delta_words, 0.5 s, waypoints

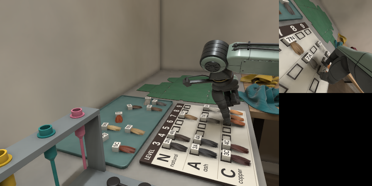R 302 306 623, 27 95 -13, 42 0 91, 11, tips 20 35 149, 21 76 150, 8 54 76, -14 51 68. Base. Camera 1149, -1 32 95, 100 3 0

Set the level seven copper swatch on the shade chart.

R down 8 tipaway 0 close 1t500499500i500501500m500500500r500500500
